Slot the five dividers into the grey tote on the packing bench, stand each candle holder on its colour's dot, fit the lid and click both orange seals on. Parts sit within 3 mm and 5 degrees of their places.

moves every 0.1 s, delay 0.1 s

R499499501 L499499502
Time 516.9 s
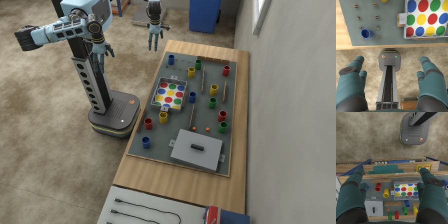C553 R418698482500600500527500596112t519434631i519566631m481566631r481434631e343655471 L483715549500600500473500404112t519566631i519434631m481434631r481566631e471675624

B500500498
B502501491
L499500501 B504502482
B505503474
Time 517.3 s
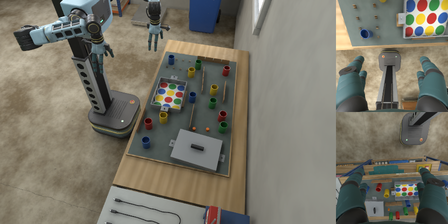C553 R416698481500600500530500595112t519434631i519566631m481566631r481434631e341655472 L482715547500600500470500405112t519566631i519434631m481434631r481566631e472675621

B507504466
B509504457
B510505449
B511506443
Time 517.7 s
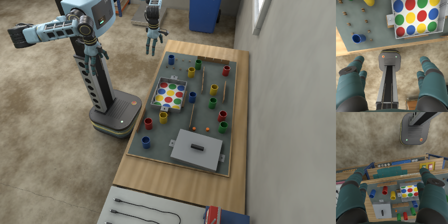C553 R406698477500600500541500591112t519434631i519566631m481566631r481434631e330655478 L480715534500600500459500409112t519566631i519434631m481434631r481566631e479675609

B513506437
B514506432
R500500502 B515507427
B516508423
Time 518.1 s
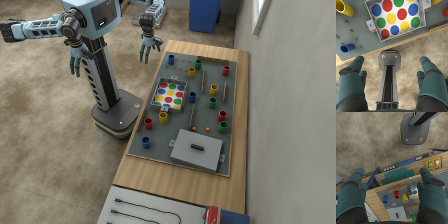C553 R391698474500600500556500583112t519434631i519566631m481566631r481434631e319655486 L474715517500600500444500417112t519566631i519434631m481434631r481566631e485675594

B516508420
B516508418
B517508417
B517508417
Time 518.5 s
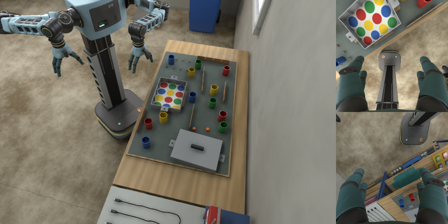C553 R370698474500600500575500567112t519434631i519566631m481566631r481434631e303655502 L461715496500600500425500433112t519566631i519434631m481434631r481566631e490675568

B517508418
B517507420
R500499502 B516507423
B515507426
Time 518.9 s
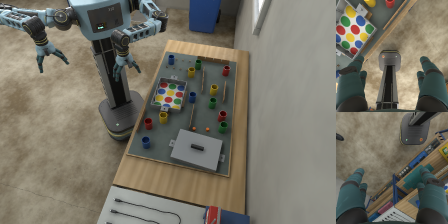C553 R347698479500600500590500544112t519434631i519566631m481566631r481434631e289655528 L441715476500600500410500456112t519566631i519434631m481434631r481566631e488675535

B514507430
B513506436
B511506443
B510505449
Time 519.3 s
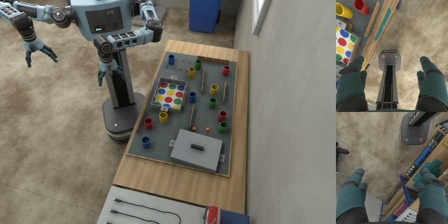C553 R333698486500600500596500528112t519434631i519566631m481566631r481434631e285655542 L425715467500600500404500472112t519566631i519434631m481434631r481566631e482675518

B509505456
B507504464
B505503473
B504502481
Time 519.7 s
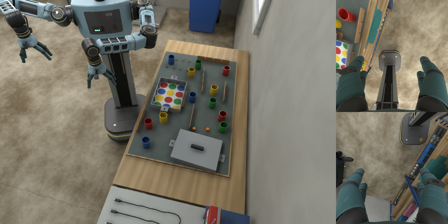C553 R325698493500600500599500515112t519434631i519566631m481566631r481434631e284655555 L413715462500600500401500485112t519566631i519434631m481434631r481566631e476675505

B502501490
hold
hold
L510500508500498500500t500494500i500506500m500506500r500494500
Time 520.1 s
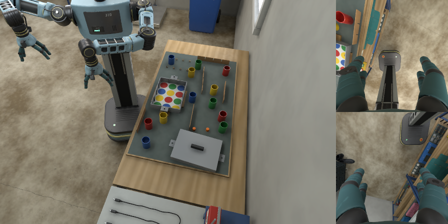C553 R323698494500600500599500513112t519434631i519566631m481566631r481434631e283655559 L410715461500600500401500487112t519566631i519434631m481434631r481566631e474675501

L521501514500496500500t500488500i500512500m500512500r500488500e525499504
L536502523500494500500t500488500i500512500m500512500r500488500e542496510
L548502531500492500500t500489500i500511500m500511500r500489500e554499515
L556503537500490500500t500489500i500511500m500511500r500489500e559502522
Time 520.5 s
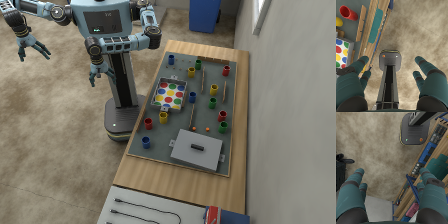C553 R323698494500600500599500513112t519434631i519566631m481566631r481434631e283655559 L418716466500600500402500482093t519554631i519445631m481445631r481555631e482674503

L558503539501489500500t500489500i500511500m500511500r500489500
L558503539501489500500t500489500i500511500m500511500r500489500
L557503538501489500500t500489500i500511500m500511500r500489500
L557504538501489500500t500489500i500511500m500511500r500489500
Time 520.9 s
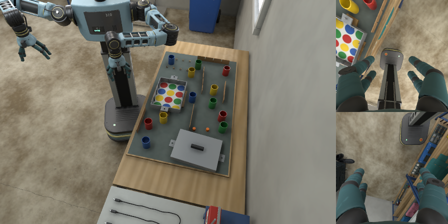C553 R323698494500600500599500513112t519434631i519566631m481566631r481434631e283655559 L438717479499600499405499470068t519541631i519457631m481457631r481543631e503675512

L558504538501489499500t500488500i500511500m500511500r500489500
L558504539502489499500t500488500i500512500m500512500r500488500
L558503539501490499500t500488500i500512500m500512500r500488500
L558503538501490500500t500488500i500513500m500513500r500487500
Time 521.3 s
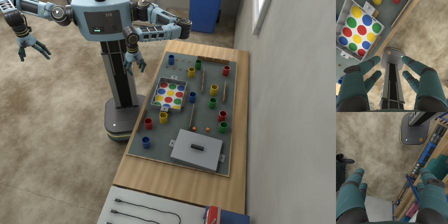C553 R323698494500600500599500513112t519434631i519566631m481566631r481434631e283655559 L461719493500600499410499456037t519525631i519472632m481472632r481528632e525677534

L558504538501489500500t500494500i500512500m500512500r500488500
L558504538501489499500t500495500i500506500m500506500r500494500
L558504539501489499500t500498499i500503499m500503499r500497499
L558504539501489499500t500492498i500509497m500509497r500491497
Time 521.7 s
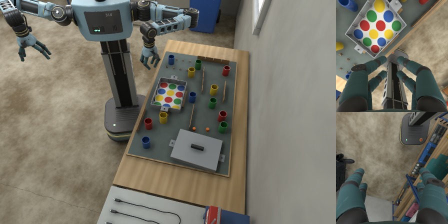C553 R323698494500600500599500513112t519434631i519566631m481566631r481434631e283655559 L481720505499600499417499445019t519517631i519482631m481482631r481519631e534675560

L557504539501489499500t500499500i500502500m500502500r500498500
L557504538501489499500
L557503538501490500500i500498501m500498501r500502501
L558504538501490500500
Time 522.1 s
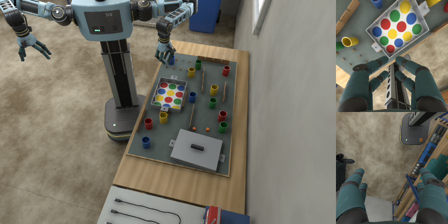C553 R323698494500600500599500513112t519434631i519566631m481566631r481434631e283655558 L501722518499600500425499434015t519515631i519484631m481484631r481516631e532671588

L558504538500489499500e474492560
L558504538500489499500e473495550
L557504538500489499500e473496544
L557505538501489499500e476496534
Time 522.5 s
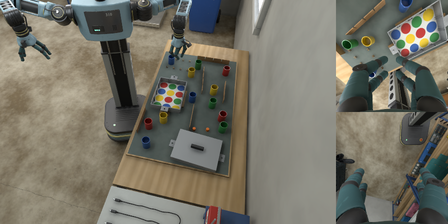C553 R323698494500600500599500513112t519434631i519566631m481566631r481434631e283655558 L521723531499600499434499425016t519516631i519484631m481484631r481516631e523668608

L558505538501489499500e479497527
L558504538500489499500e482497520
L558505538500489499500e486499515
L558505538500490499500
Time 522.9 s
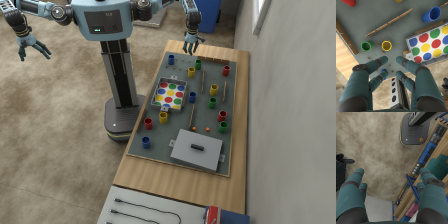C553 R323698494500600500599500513112t519434631i519566631m481566631r481434631e283655558 L539725542499600499443499418016t519516631i519484631m481484631r481516631e518667615

L558505538501490499500
L558505538501489499500
L557505538501489499500e502501498
L557506537500489499500e506506495
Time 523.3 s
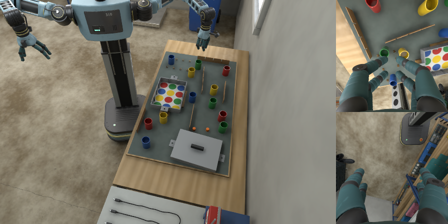C553 R323698494500600500599500513112t519434631i519566631m481566631r481434631e283655558 L562727557499600500455499411016t519516631i519484631m481484631r481516631e516667617

L557506537500489499500
L558506537500489499500
L557507538501490499500
L556507537501490498500
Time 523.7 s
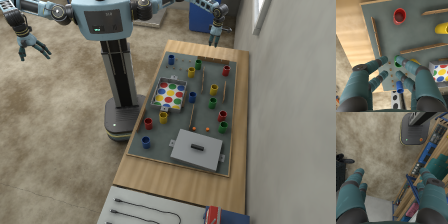C553 R323698495500600500599500513112t519434631i519566631m481566631r481434631e283655558 L579729568498600499466498406016t519516631i519484631m481484631r481516631e518668614

L552507534501490498500e520508474
L543505528501492498500e517509475
L531503520501494498500
L517501511
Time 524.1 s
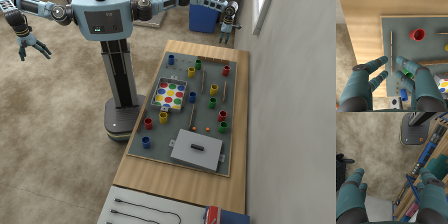C553 R324698494500600500599500513112t519434631i519566631m481566631r481434631e283655558 L597731579499600499476499403016t519516631i519484631m481484631r481516631e525671606

L507500505
hold
hold
L499499500500500500500
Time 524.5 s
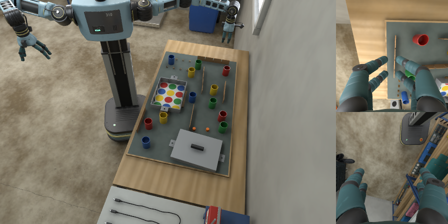C553 R323698494500600500599500513112t519434631i519566631m481566631r481434631e283656558 L600732581500600500478500402016t519516631i519484631m481484631r481516631e527671602

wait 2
L499500500
R499504500e500503500 L499504500e500504500
R499511500e500510500 L499510500e500511500
R499520500e500518501 L500519500e500520500
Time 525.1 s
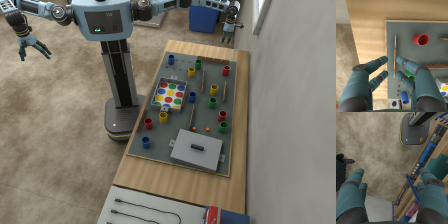C553 R323699494500600500599500513112t519434631i519566631m481566631r481434631e283657558 L600733581500600500478500402016t519516631i519484631m481484631r481516631e527673602

R499527501e500524501 L500526500e500525500
R499530501e500524502 L499529500e500526500
R499528500e500523501 L499527500e500524500
R499524500e500522500 L499523500e500523500
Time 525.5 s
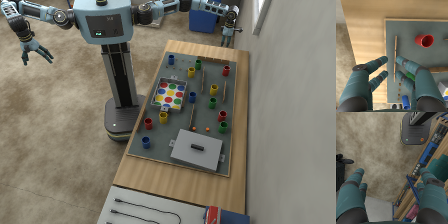C553 R323707495500600500599500513112t519434631i519566631m481566631r481434631e283663559 L600741581500600500478500402016t519516631i519484631m481484631r481516631e527679602

R499523500e500522500 L499522500e500522500
R499522500e500523500 L499521500e500522500
R499523500e500524500 L499523500e500523500
R499524500e500524500 L499523500e500524501
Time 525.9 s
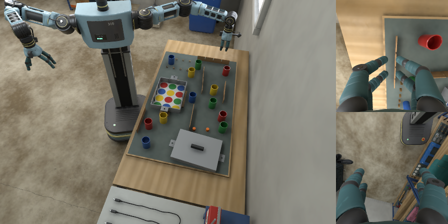C553 R323717494500600500599500513112t519434631i519566631m481566631r481434631e283673559 L600750581500600500478500402016t519516631i519484631m481484631r481516631e527689602

R499524501e500524500 L499523500e500524501
R499521501e500523500 L499519501e500522501
R499514501e500522499 L499513501e500520501
R499507500
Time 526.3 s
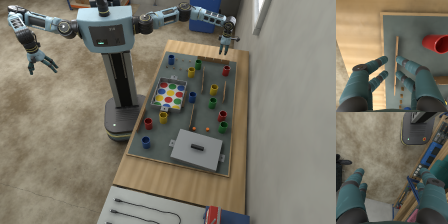C553 R323724495500600500599500513112t519434631i519566631m481566631r481434631e283679559 L600757580500600500478500402016t519516631i519484631m481484631r481516631e527696602

hold
hold
hold
hold
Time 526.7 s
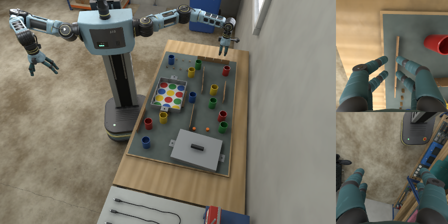C553 R323725494500600500599500513112t519434631i519566631m481566631r481434631e283683558 L600759581500600500478500402016t519516631i519484631m481484631r481516631e527699602

L498503493
L497506488500501500500
L497515489
L498522494
L499526499
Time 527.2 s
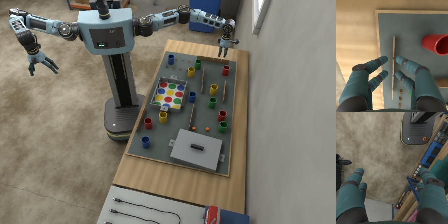C553 R323725494500600500599500513112t519434631i519566631m481566631r481434631e283683558 L599762577500600500477500403016t519516631i519484631m481484631r481516631e527700601

L499525500t500495500i500505500m500505500r500495500
L500519500
L499511500t500494500i500505500m500505500r500495500
Lt500494500i500505500m500505500r500495500
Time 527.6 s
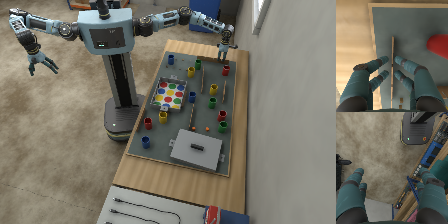C553 R323725495500600500599500513112t519434631i519566631m481566631r481434631e283683558 L599770577500600500477500403010t519512631i519487631m481487631r481513631e528701600

L499501501t500494500i500505500m500505500r500495500
Lt500495500i500505500m500505500r500495500
Lt500499500i500501500m500505500r500495500
Lt500495497i500508496m500507496r500493497
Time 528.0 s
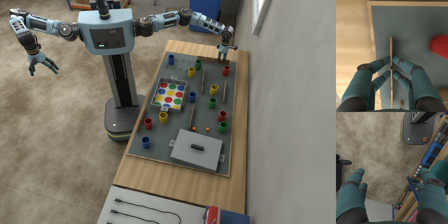C553 R323725494500600500599500513112t519434631i519566631m481566631r481434631e283682558 L599771577500600500477500403000t519507632i519491632m481491632r481508631e528701600

Lt500490494i500515492m500514492r500487493
Lt500486493i500520489m500519489r500482489
hold
Lt500488494
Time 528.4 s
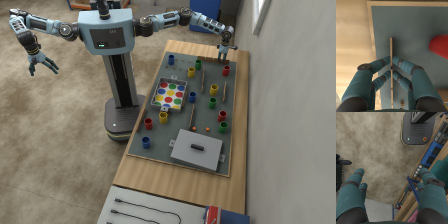C553 R323725494500600500599500513112t519434631i519566631m481566631r481434631e283683558 L599771577500600500477500403000t519506631i519492631m481493631r481507631e528701600

L499499499r500483491
L498498499
hold
hold
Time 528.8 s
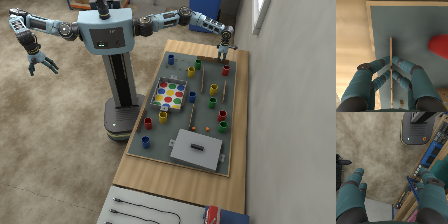C553 R323725494500600500599500513112t519434631i519566631m481566631r481434631e283683558 L599771577500600500477500403000t519506631i519492631m481493631r481507630e528701600

hold
L498489500
L496476498500499500500
L487461492500495500500
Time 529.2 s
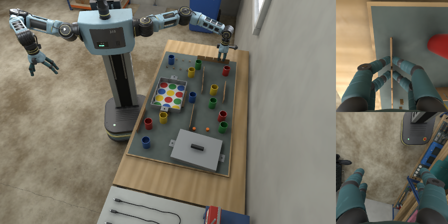C553 R324725494500600500599500513112t519434631i519566631m481566631r481434631e283683558 L599768577500600500478500403000t519506631i519492631m481493631r481507630e527700601

L477453485500490500500e488488519
L465456476500484500500e484489523
L456464470500480501500e485491521
L450476466500478501500
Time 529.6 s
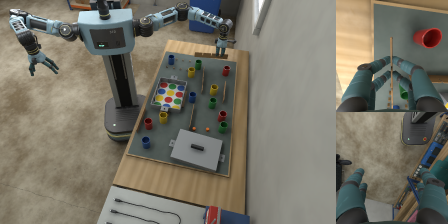C553 R323725495500600500599500513112t519434631i519566631m481566631r481434631e283683558 L588753570500600500494500400000t519506631i519492631m481493631r481507630e523696609

L448485465499477502500
L448493464499476502500
L448497464499476502500e493498508
L447499464499476502500e495500506
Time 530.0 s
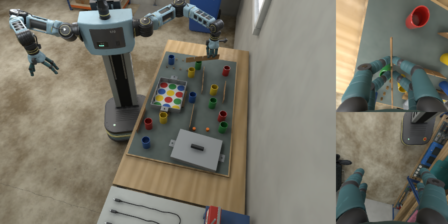C553 R323725495500600500599500513112t519434631i519566631m481566631r481434631e283683558 L573749559500600500518500402000t519506631i519492631m481493631r481507630e519694613

L447500464499476502500e498499502
L447500464499477502500e501500499
L447500464499477502500
L447500464499476502500
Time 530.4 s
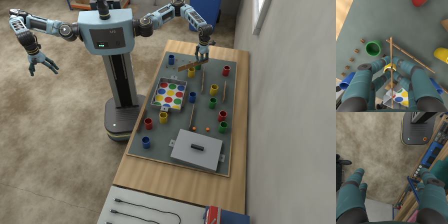C553 R323725494500600500599500513112t519434631i519566631m481566631r481434631e283683558 L552749545500600499548499412000t519506631i519492631m481493631r481507630e518693614

L447500463499476502500
L448500464499476502500
L448500464498477502500e514503481
L448501464498476502500e517507476
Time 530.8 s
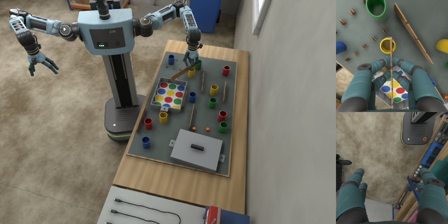C553 R323725494500600500599500513112t519434631i519566631m481566631r481434631e283683558 L536749534499600498569499427000t519506631i519492631m481493631r481507630e521692611

L447501464498476502500
L447502464499476501500
L447503464499477501500
L448506465499477501500
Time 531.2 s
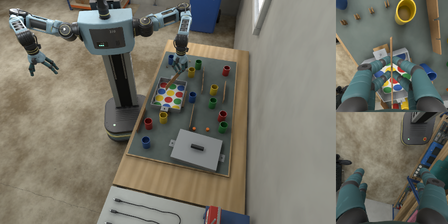C553 R323725494500600500599500513112t519434631i519566631m481566631r481434631e283682558 L518750522500600497587499450000t519506631i519492631m481493631r481507630e527694601

L452510467498478502500
L462514474498483502500
L474515483499488501500
L486511492
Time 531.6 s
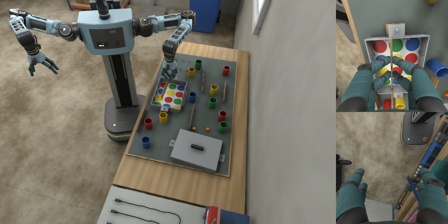C553 R323726494500600500599500513112t519434631i519566631m481566631r481434631e283682558 L503754511500600495596499472000t519506631i519492631m481493631r481507630e533697585

hold
L498501500
L499500501499500501500
hold
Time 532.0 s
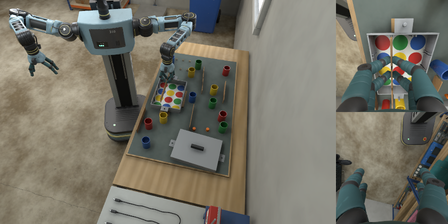C553 R323726494500600500599500513112t519434631i519566631m481566631r481434631e283682558 L500756509500600495597499476000t519506631i519492631m481493631r481507630e534698581

hold
L501505501
L501511501
L500514501
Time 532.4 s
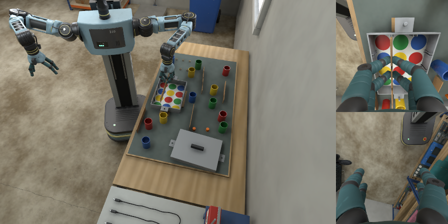C553 R323726494500600500599500513112t519434631i519566631m481566631r481434631e283682558 L500757509499600495597500476000t519506631i519492631m481493631r481507630e534698581

L500513502
L500509503
L501505505
L501503505501500500500
